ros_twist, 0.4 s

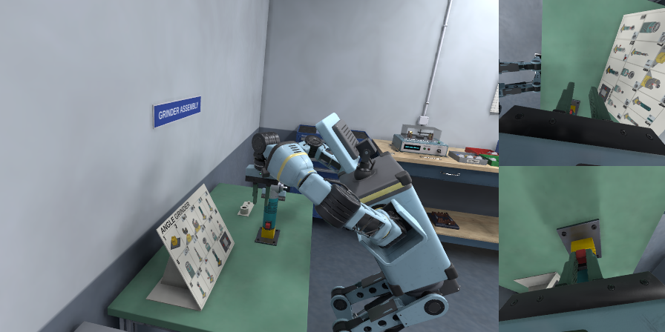R 514 -56 89, 0 37 -93, -100 1 0, 17. L 522 311 311, 0 0 -100, 100 -2 0, 29. Base. Camera 393 1324 755, 17 -94 -30, -98 -19 7

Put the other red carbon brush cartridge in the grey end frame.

right_twist: {linear: {x: 0.001, y: 0.006, z: 0.000}, angular: {x: 0.00, y: 0.00, z: 0.00}}
right_gripper: {position: 0.010}
left_twist: {linear: {x: 0.000, y: 0.000, z: 0.000}, angular: {x: 0.00, y: 0.00, z: 0.00}}
left_gripper: {position: 0.029}
cmd_vel: {linear: {x: 0.000, y: 0.000}, angular: {z: 0.000}}
